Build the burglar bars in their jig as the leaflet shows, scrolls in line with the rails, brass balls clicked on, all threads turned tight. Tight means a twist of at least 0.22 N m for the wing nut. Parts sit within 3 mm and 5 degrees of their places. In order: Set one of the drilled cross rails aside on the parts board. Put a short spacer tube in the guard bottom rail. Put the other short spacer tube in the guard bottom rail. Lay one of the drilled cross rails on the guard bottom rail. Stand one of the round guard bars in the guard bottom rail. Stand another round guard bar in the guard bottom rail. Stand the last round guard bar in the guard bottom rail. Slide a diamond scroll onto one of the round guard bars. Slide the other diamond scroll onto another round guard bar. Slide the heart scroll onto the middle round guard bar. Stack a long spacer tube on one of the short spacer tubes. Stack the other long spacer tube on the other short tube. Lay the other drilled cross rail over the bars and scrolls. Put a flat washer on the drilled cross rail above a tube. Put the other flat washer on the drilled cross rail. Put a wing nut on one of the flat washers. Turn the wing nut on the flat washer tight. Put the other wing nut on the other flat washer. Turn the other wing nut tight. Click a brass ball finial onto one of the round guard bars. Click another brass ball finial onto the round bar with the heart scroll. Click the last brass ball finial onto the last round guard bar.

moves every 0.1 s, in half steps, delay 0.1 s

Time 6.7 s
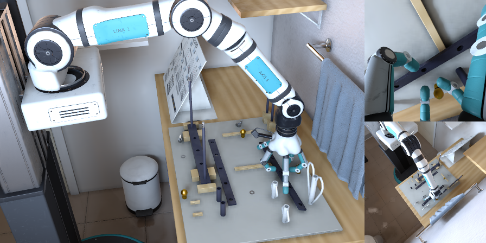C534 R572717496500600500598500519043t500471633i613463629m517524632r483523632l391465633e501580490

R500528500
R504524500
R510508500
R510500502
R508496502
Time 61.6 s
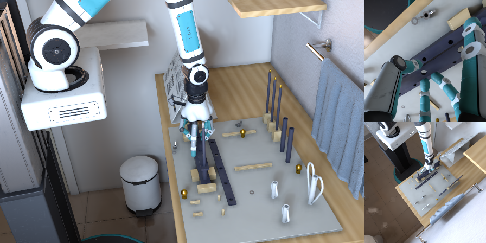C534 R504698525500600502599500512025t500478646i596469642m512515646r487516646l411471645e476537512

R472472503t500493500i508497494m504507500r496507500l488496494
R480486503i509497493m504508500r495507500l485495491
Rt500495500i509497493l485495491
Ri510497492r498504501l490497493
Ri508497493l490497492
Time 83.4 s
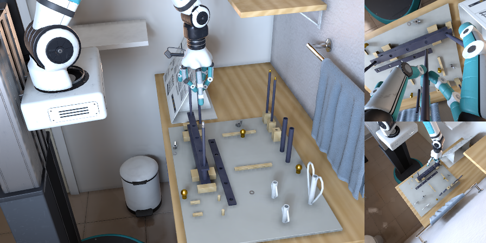C534 R506662542500600500593500537005t500490646i589471645m507509646r494508645l411471645e453517509

R488496500m494492495
R476498503
R474498503
R478498501500500502500
R484502500
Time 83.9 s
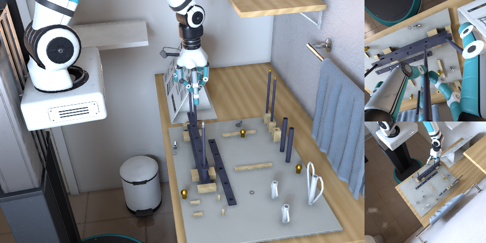C534 R501662543500600500593501537005t500490646i589471645m507509646r494508645l411471645e451516509

R490506500
R494508498t500508495m495493495r505495496
R496510498
R498512498
R500512498
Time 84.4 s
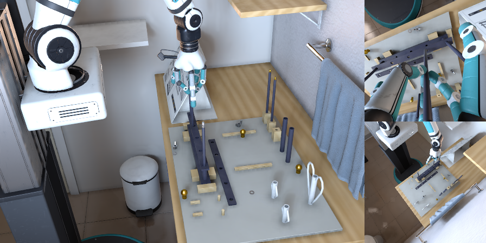C534 R500665543499600500593501537005t500490646i589471645m507509646r494508645l411471645e453518510

R500508498
Rt500509495m494492495r506494496
Rt500510494m493491494r507493495
Rt500511493m492491493
Rr507493494
Rt500510494
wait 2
R504490494t500511493m492490493r507492494
R512478492
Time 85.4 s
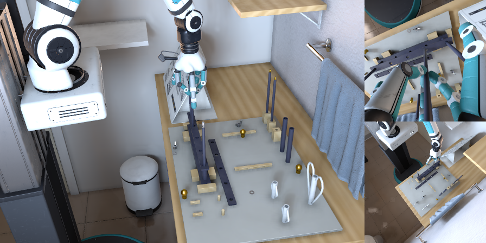C534 R500665543499600500593501537004t500491645i589471645m507509645r495507645l411471645e453518510

R524478489t500512493
R528486487
R520492491
Rt500511494r507493494
hold
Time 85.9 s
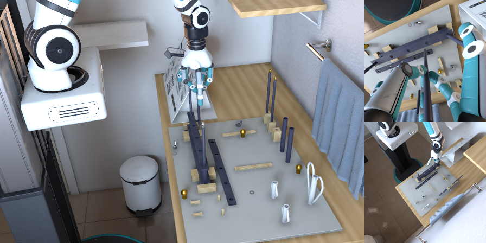C534 R506662541499600500593501537004t500491645i589471645m507509646r494507645l411471645e454518509

Rt500510494m493491493r507493495
Rt501509494m493491494r506494495
Rt501508495m493492494r506494496
Rm494492495r506495496
hold
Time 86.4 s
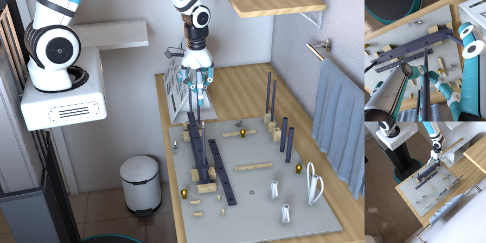C534 R506662541499600500593501537004t500491646i589471645m507509646r494508646l411471645e454518509

hold
R488498502t501507496r505495496
R478498507m494493494
R476498509t501507496m494493495
R480500509t501507496
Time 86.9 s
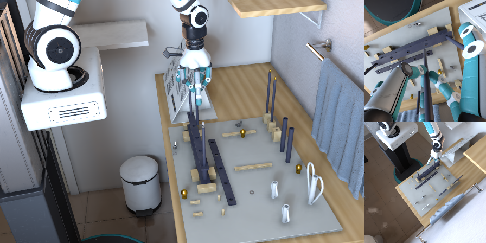C534 R503662542499600500593501537005t500490646i589471645m507509646r495508646l411471645e452517509

R486502504
R492506500
R496508498
R498510498
R498512498
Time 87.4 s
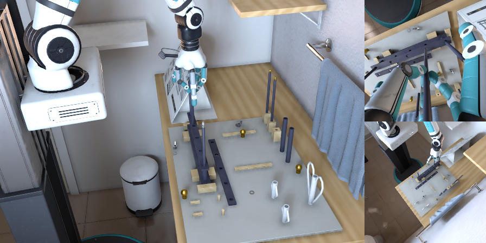C534 R500664544499600500593501537005t500490646i589471645m507510646r495508646l411471645e453518511

R498512498
R498506498502500500500
hold
hold
hold
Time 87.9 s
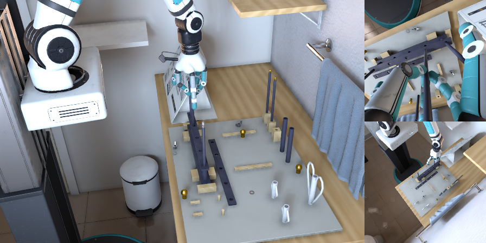C534 R500666544499600500593501537005t500490646i589471645m507510646r495508646l411471645e454519511

hold
R502518496502500502500
R504538494
R504542494502500502500
R502532496
R498524496502500500500
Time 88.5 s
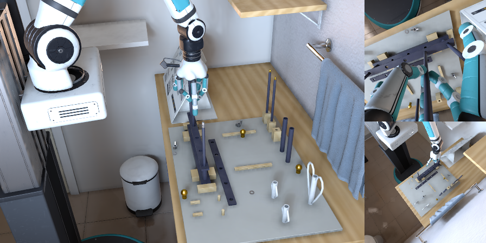C534 R501674543497600501593502537005t500490646i589471645m507510646r495508646l411471645e460524514

R498518496
R498516496t501506497
R500516498
R498520498
R498520498t501507496r504496497
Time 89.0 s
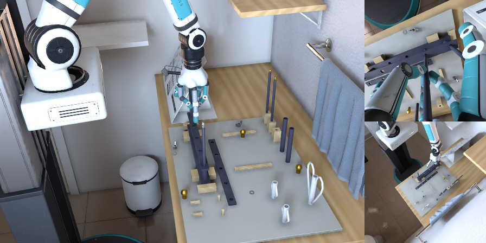C534 R501680543497600502593502537005t500490646i589471645m507509646r495508646l411471645e464527516

R498512498t501506496m494494495
R498502498t501506496
Rt501506497
Rt501507496
Rt501506497m495495496
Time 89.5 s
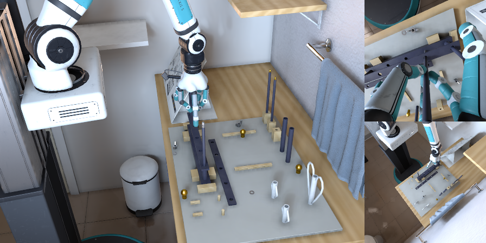C534 R501683543497600502593502537005t500490646i589471645m507509646r494508646l411471645e465528517

R500498498t500502499m498498499r501499499
R500500498t500499500m500501500r500501500
R498498498
R498494498t500499500m501501500r500501500
R498478498t500499500r499501500
R498460498t500497500m502502500r498503500
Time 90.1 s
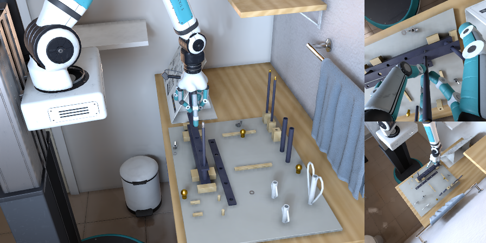C534 R501682543497600502593502537008t500488646i589471645m508511646r494509646l411471645e464527516

R498444496t500493500i508498496m504506500r495506500l492497496
R498434496t500492500i513496492m504506500r495507500l484495491
R500422498t500493500i513496492l486496492
R502412498i513496491r497504501l487496491
R512406500l489497492
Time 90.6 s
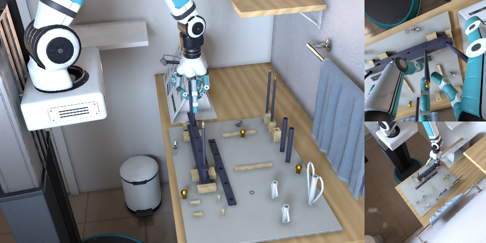C534 R501662543498600502593501537025t500479646i602467637m512517646r488516646l397467637e452517509

R526406503500500498500i507497495l491497493
R552420507502500496500i505498496l494498495
R574438510502500494500i505498496
R588460514502500490500i504499497
R596476516504500488500
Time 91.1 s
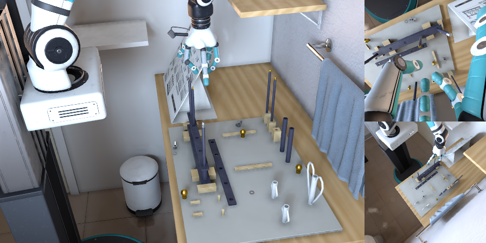C534 R515643545502600503593497537026t500479646i611464631m512517646r488517647l388464630e449514504

R598488517504500488500l498499498
R598492515504500488500
R596496516504500488500
R596500517504500486500l500500499
R598502517504500486500
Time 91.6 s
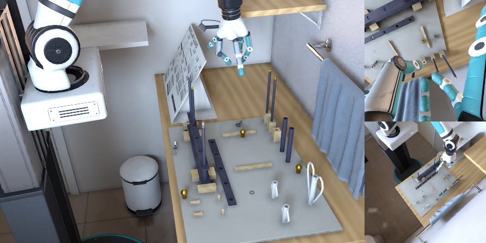C534 R543641551512599506592487537026t500479646i613463629m512517646r487517647l387463629e461522508

R599502519504500486500
R597508521506500486500
R591516522506500488500l499500500
R568538516504500490500l500500501
R544562513l500500501
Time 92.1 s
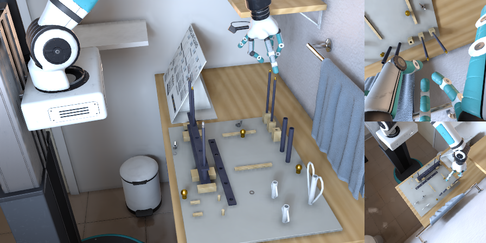C534 R570644557523597510590475536026t500479646i613463629m512517646r487517647l387463628e475536513

R520582507
R506592504
R500584500
R498566498l499500499
R496536496
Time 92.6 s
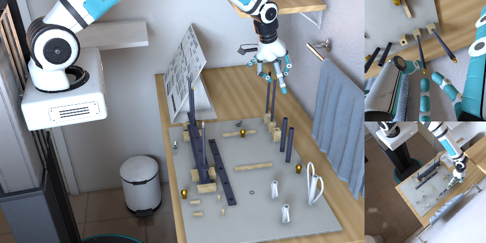C534 R574667559524597510589474536026t500479646i613463629m512517646r487517647l388464630e483549517

R498508498500500500500
R498498498l498499498
hold
Rl498499498
hold
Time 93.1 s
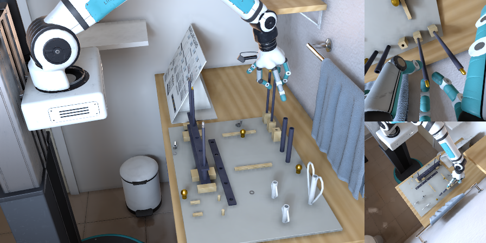C534 R574670559524597510589474536026t500479646i613463629m512517646r487517647l387463629e484550517

hold
R498518498t500503500m498498500r502497500
R498540498t500506500m496495500r504495500
R498548498t500510500m495492500r506492500
R500546498t500505500m497496500r503496500
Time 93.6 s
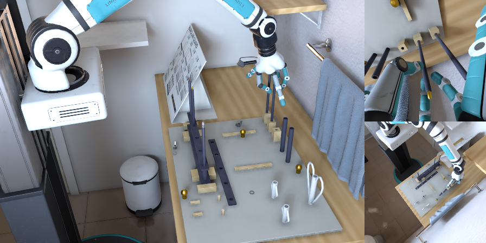C534 R574677559524597510590474536017t500484647i613463629m510514647r490513647l387463629e486555518

R498540498t500505500m497496500r504495500
R498534498t500503498m498497498r503497498l501500501
R498518498t500512493i498501502m494491494r507491493l503501503
Rt500500501i500500499m499498500r501499499l501500500
Rt500504498i499500501m497496498r503495498l501500501
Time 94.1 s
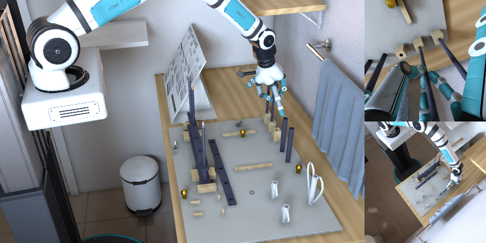C534 R574685559524597510589474536006t500490645i612464630m507509646r494509646l389464631e488559519

Rt500512492i497501502m492490493r508489493l502501502
Rt500521484i494502505m487484486r513483486l504502504
Rt500518487m489486488r511485488l507502505
Rt500516489i494502505m490487489r510486489l508502506
Ri494502505l506502505
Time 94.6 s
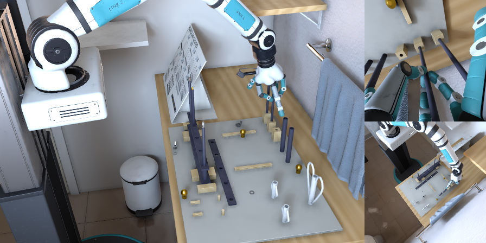C534 R574685559524597510590474536004t500491644i606466635m506509645r494508646l396466637e488559519

Rt500517489i494502504m489486489r511486489l506502504
Ri494502504l506502504
R500496498i494502504l504501503
Ri493502504l504502503
R498496498
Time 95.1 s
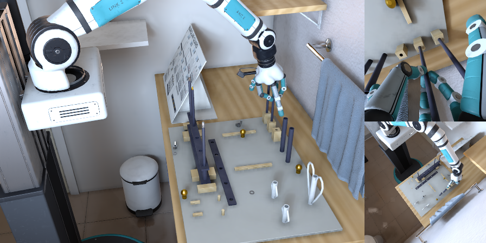C534 R574685559524597510590474536004t500491645i597468641m507509646r494508646l402468641e488559519

Rt500515490i494502503r510486489l499500500
Ri494502503m490487489r510487489l498499499
hold
R500486498t500514491m490487490r510487490l498499499
R498466498
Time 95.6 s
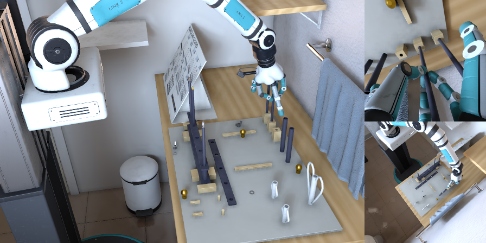C534 R574684559524597510590474536004t500491645i590471645m507509646r494508646l402468641e487559519

R498446496t500515490
R498432496
R494420494500502500500
R486408492500504500500
R466412485500514502500
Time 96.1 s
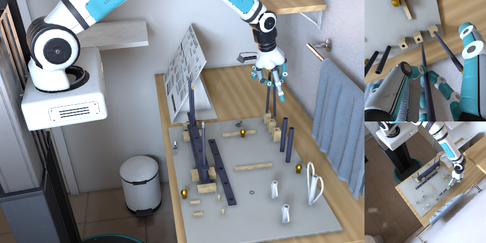C534 R573665558524597510590474535004t500491645i589471645m507508646r494508646l402468641e482546516

R443430473502530506500t500514491m490488491r509488491
R425456466502544508500
R413480460502554510500
R409500458502558510500
R409510456500560508500
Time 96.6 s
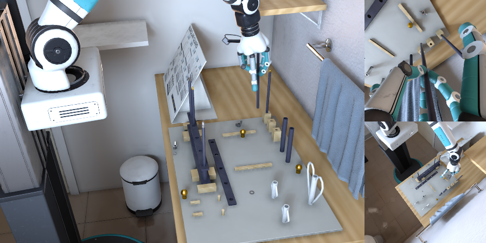C534 R553655549520598502598480494004t500490645i589471645m506508646r494507646l402468641e469529512

R409518458500558508500t500513491m491489491r509489491
R409520458500558506500t500513492r509490492
R411520456498558504500m491490492
R409518456498556504500
R409514458498552504500
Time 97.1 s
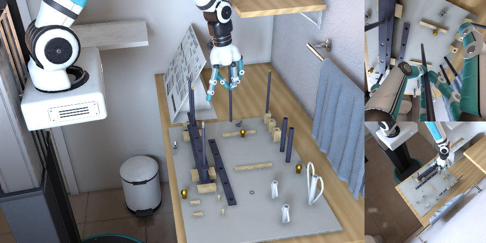C534 R527661538514599492581484443004t500490645i589471645m506508646r495507646l402468641e460522510

R413508458498548502500
R425502462498540500500
R443496469498526500500
R466494483498514500500r508490493
R486496492
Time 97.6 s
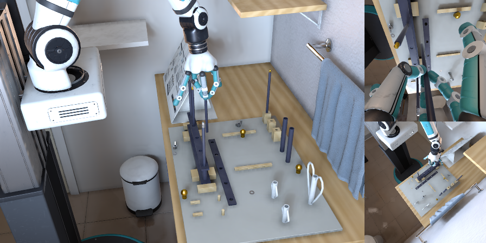C534 R510662529511599487560483422004t500490645i589471645m506508646r494507646l402468641e453517507

hold
hold
Rt500512492m492491492
Rm492491493r507491493
Rt500512493
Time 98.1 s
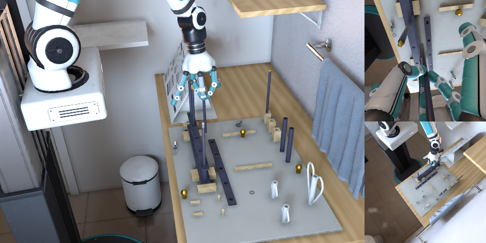C534 R509662529510599487559483421004t500490645i589471645m506508645r494507646l402468641e453517507

hold
hold
hold
hold
R498500498
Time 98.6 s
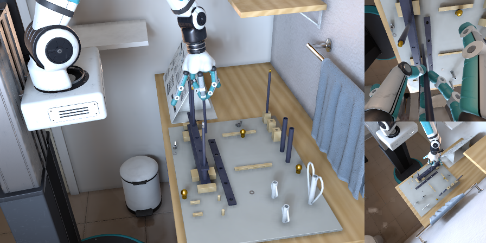C534 R510662529510599487559483421004t500490646i589471645m506508645r494507646l402468641e453517507

hold
hold
Rm493492494r506492494
hold
R496496496t500511493
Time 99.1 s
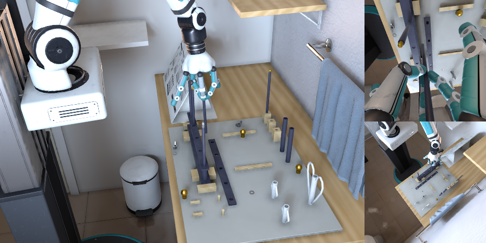C534 R509662529510599487559483421004t500490646i589471645m506508646r494507646l402468641e453517507

R488496492502500500500
R480496489502500502500
R478498487
R478498489
R480496489
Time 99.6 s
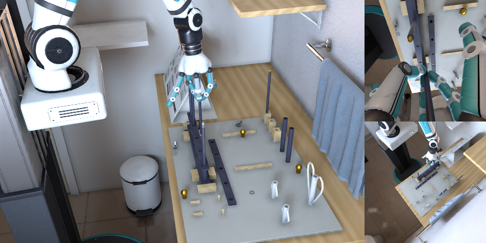C534 R505662527509599487560484421004t500490646i589471645m506508646r494507646l402468641e451515506

R482496488502500502500
R486502490
R490506494
R494506498
R496508498
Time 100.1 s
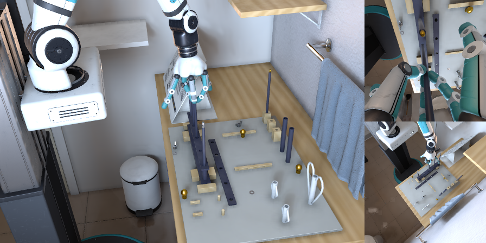C534 R502663526509599488560485421004t500490646i589471645m506508646r494507646l402468641e450515505

R498512496
R500512496
R500506498
Rt500512493m492491493r507491494
Rt500512492m492490492r508490492
hold
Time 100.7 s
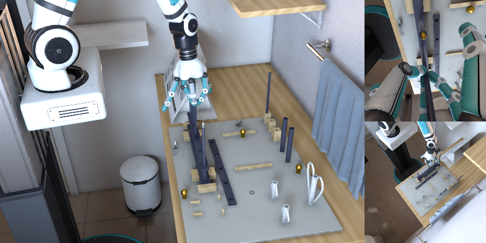C534 R502665526509599488560485421004t500491645i589471645m506509645r494508646l402468641e452516506

Rm492489492
Rt500513492m491488491r509489492
Rt500515491m490487490r510488491
Rt500516490r510487490
R496502498
R492490496t500515490r510488490
R484480494
R472480495t500514491r510489491
R466488493
R478494495m491488491
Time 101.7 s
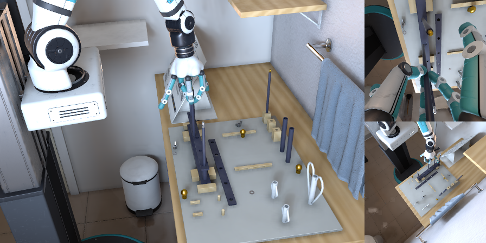C534 R498662525509599488560485421004t500491645i589471645m506509645r494508646l402468641e446513504

hold
hold
hold
Rt500513492r509489492
hold
